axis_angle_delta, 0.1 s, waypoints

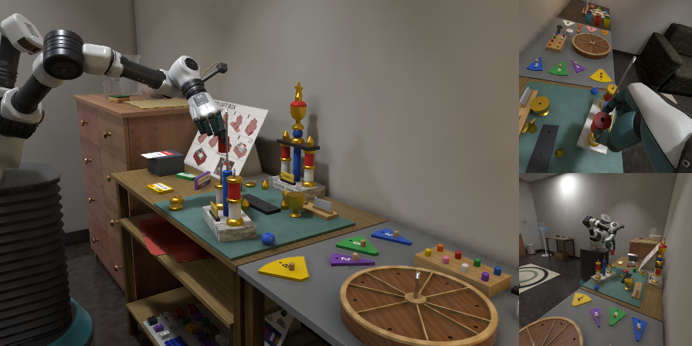R 531 -618 961, 34 -12 -93, -34 -94 0, 15, tips 16 26 124, 16 67 125, 7 45 63, -11 42 56, -22 42 51. Base. Camera -127 -1699 1210, 57 78 -27, 81 -59 0

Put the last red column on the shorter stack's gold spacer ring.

position: -1.6 -1.1 -0.3; rotation: -0.08 0.08 -0.99 6.5; gripper: 0.0; thumb: 0.1 1.7 -0.5; index: 0.2 -1.7 -0.5; middle: 0.0 0.0 0.0; ring: 0.0 0.0 0.0; little: 0.1 -0.1 0.0
base: 0.0 0.0 0.0
